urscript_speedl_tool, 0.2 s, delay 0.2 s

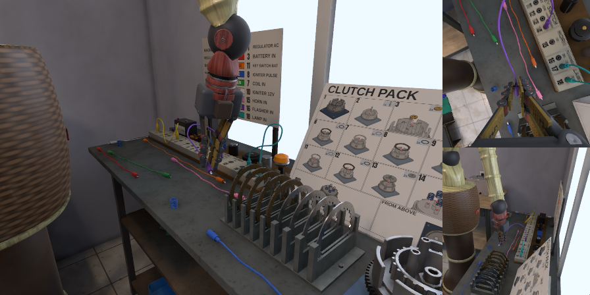R -36 229 609, -19 96 19, 94 12 32, 11. Camera 330, -1 31 95, 100 3 0

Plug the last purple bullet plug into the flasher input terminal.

speedl(in_tool([0.069, 0.017, -0.001, -0.34, 1.28, 0.78]), a=5)
rq_move(255)
